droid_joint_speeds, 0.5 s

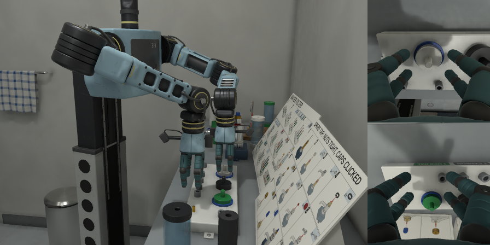R joints 102 61 -125 118 83 -66 -48, 400 -250 101, 0 0 -100, -26 97 0, 50, tips 18 -33 131, 19 33 131, -19 33 131, -19 -33 131. L joints 69 8 -91 83 -112 85 1, 430 -38 71, 2 3 -100, 25 -97 -2, 54, tips 18 35 131, 19 -35 131, -19 -36 131, -19 35 131. Torso joints 785. Base. Camera 709 -1014 464, -39 89 -24, 92 40 0

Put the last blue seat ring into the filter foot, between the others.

[0.00, 0.00, 0.00, 0.00, 0.00, 0.00, 0.00, 0.54, 0.000, 0.000, 0.000, 0.000, 0.000, 0.000, 0.000, 0.000, 0.000, 0.000, 0.000, 0.000, 0.25, 0.38, 0.25, 0.58, 0.27, 0.33, 0.16, 0.51, 0.000, 0.000, 0.000, 0.000, 0.000, 0.000, 0.000, 0.000, 0.000, 0.000, 0.000, 0.000, 0.000, 0.000, 0.000, 0.000]
